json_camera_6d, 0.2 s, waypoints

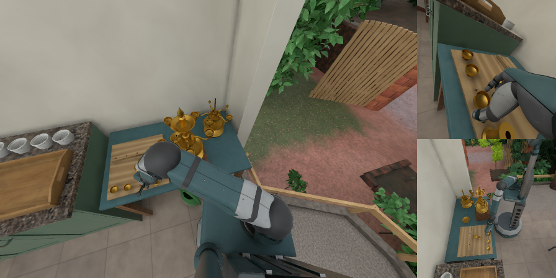R -395 271 842, -10 67 74, -82 -47 32, 34, tips 15 13 125, 15 80 125, 6 43 74. Base. Head 3 56. Camera 895, 0 -56 -83
{"arm": {"position": [-0.395, 0.271, 0.842], "rotation": [-0.564, 0.573, -0.594, -0.820, -0.474, 0.321], "gripper": 0.034, "thumb": [0.015, 0.013, 0.125], "index": [0.015, 0.080, 0.125], "middle": [0.006, 0.043, 0.074]}, "base": [0.000, 0.000, 0.000], "head": [0.052, 0.979]}

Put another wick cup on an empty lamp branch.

{"arm": {"position": [-0.395, 0.270, 0.841], "rotation": [-0.566, 0.574, -0.592, -0.818, -0.476, 0.322], "gripper": 0.032, "thumb": [0.015, 0.016, 0.125], "index": [0.015, 0.078, 0.125], "middle": [0.006, 0.043, 0.075]}, "base": [0.000, 0.000, 0.000], "head": [0.052, 0.979]}
